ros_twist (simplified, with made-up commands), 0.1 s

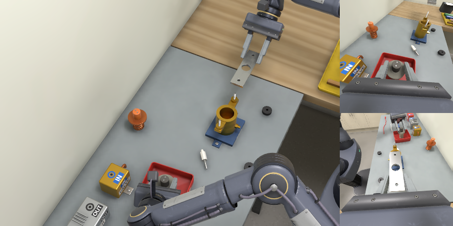R 452 -404 158, 15 76 -64, 98 -18 1, 40. L 592 22 71, 8 -82 -56, -100 -9 0, 43. Camera 348 628 1291, 20 -55 -81, -95 -30 -3

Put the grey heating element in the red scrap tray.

right_twist: {linear: {x: 0.000, y: 0.000, z: 0.000}, angular: {x: 0.00, y: 0.00, z: 0.00}}
right_gripper: {position: 0.000}
left_twist: {linear: {x: 0.000, y: 0.000, z: 0.000}, angular: {x: 0.00, y: 0.00, z: 0.00}}
left_gripper: {position: 0.046}
